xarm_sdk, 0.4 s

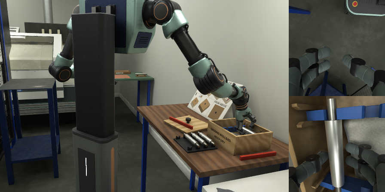R 465 -562 64, 31 -27 -91, -70 59 -41, 26, tips 0 -22 145, 12 22 147, -12 21 146. L 302 299 137, 0 0 -100, -100 0 0, 18, tips 0 18 145, 12 -17 147, -12 -17 147. Base. Camera -787 -681 525, 82 52 -24, 54 -84 3
right.set_servo_cartesian([465.2, -562.2, 63.8, -155.7, -0.2, -130.4])
right.set_gripper_position(178)
right.move_thumb(0.0, -22.0, 145.1)
right.move_index(11.5, 21.6, 146.6)
right.move_middle(-11.5, 21.4, 146.4)
left.set_servo_cartesian([302.5, 299.4, 136.9, -179.9, 0.0, -89.9])
left.set_gripper_position(120)
left.move_thumb(0.0, 17.8, 145.4)
left.move_index(11.5, -17.4, 146.9)
left.move_middle(-11.5, -17.1, 146.6)
base.move(0.0, 0.0, 0.0)

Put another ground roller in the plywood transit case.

right.set_servo_cartesian([443.7, -542.7, 109.2, -156.2, 0.1, -130.4])
right.set_gripper_position(214)
right.move_thumb(0.0, -25.3, 145.3)
right.move_index(11.5, 23.7, 146.6)
right.move_middle(-11.5, 23.5, 146.4)
left.set_servo_cartesian([302.8, 299.1, 136.9, -179.8, -0.1, -89.9])
left.set_gripper_position(121)
left.move_thumb(0.0, 17.3, 145.4)
left.move_index(11.5, -17.5, 146.9)
